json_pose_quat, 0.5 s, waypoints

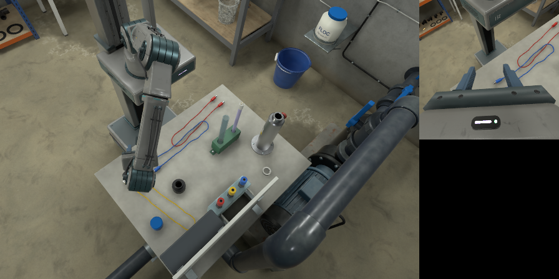R 404 -266 991, -68 37 -63, 53 85 -7, 60. Base. Camera 834 -416 1867, -29 36 -88, 68 73 7
{"arm": {"position": [0.404, -0.266, 0.991], "rotation": [0.419, -0.262, -0.865, -0.088], "gripper": 0.060}, "base": [0.000, 0.000, 0.000]}

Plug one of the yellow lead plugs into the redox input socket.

{"arm": {"position": [0.416, -0.313, 0.911], "rotation": [0.401, 0.016, -0.916, 0.010]}}
